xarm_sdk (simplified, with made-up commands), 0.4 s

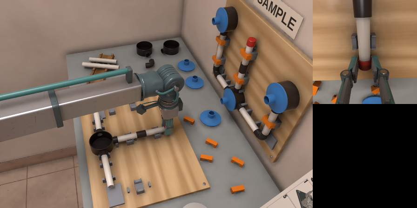R 903 132 892, 1 0 -100, 0 100 0, 24. Base. Camera 682 -455 1662, 20 66 -72, 96 -28 1
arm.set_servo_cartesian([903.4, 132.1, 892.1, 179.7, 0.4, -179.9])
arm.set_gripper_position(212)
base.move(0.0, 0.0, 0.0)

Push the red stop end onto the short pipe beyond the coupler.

arm.set_servo_cartesian([905.3, 132.6, 892.1, 180.0, 0.0, -179.9])
arm.set_gripper_position(320)
base.move(0.2, 0.0, 0.0)
